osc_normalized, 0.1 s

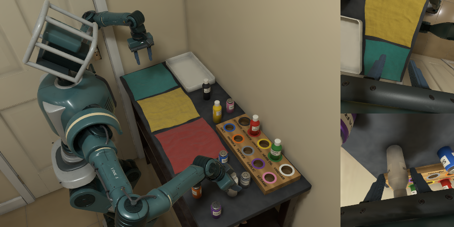R 462 -427 876, 56 1 -83, -3 100 -1, 56. L 373 246 1056, 1 -1 -100, -100 -1 -1, 50. Base. Camera 89 -1001 1897, 21 69 -69, 92 -38 -11

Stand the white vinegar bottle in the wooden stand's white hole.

[-0.002, 0.000, -0.032, 0.000, 0.000, 0.000, -0.02, 0.000, 0.000, 0.000, 0.000, 0.000, 0.000, 0.08, 0.000, 0.000, 0.000]
